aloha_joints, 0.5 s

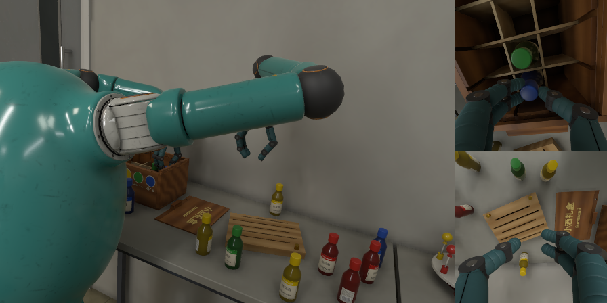R joints 101 94 -77 113 109 -91 -49, 394 -344 272, 0 0 -100, -1 100 0, 28, tips 0 -23 145, 12 22 146, -12 22 147. L joints 95 29 -77 79 -86 87 54, 468 -7 123, -8 0 -100, 96 -26 -8, 17, tips 0 17 145, 12 -17 146, -12 -17 147. Torso joints 477. Base. Camera -456 -618 541, 88 37 -29, 42 -90 12
[1.659, 0.502, -1.340, 1.382, -1.504, 1.521, 0.947, 0.13, 0.000, 0.017, 0.145, 0.012, -0.017, 0.146, -0.012, -0.017, 0.147, 1.754, 1.635, -1.348, 1.973, 1.900, -1.595, -0.850, 0.22, 0.000, -0.023, 0.145, 0.012, 0.022, 0.146, -0.012, 0.022, 0.147, 0.477, 0.000, 0.000, 0.000]

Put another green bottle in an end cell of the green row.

[1.678, 0.567, -1.317, 1.443, -1.475, 1.556, 0.923, 0.19, 0.000, 0.021, 0.145, 0.012, -0.021, 0.146, -0.012, -0.021, 0.147, 1.755, 1.634, -1.348, 1.974, 1.900, -1.596, -0.848, 0.23, 0.000, -0.023, 0.145, 0.012, 0.022, 0.146, -0.012, 0.022, 0.146, 0.477, 0.000, 0.000, 0.000]
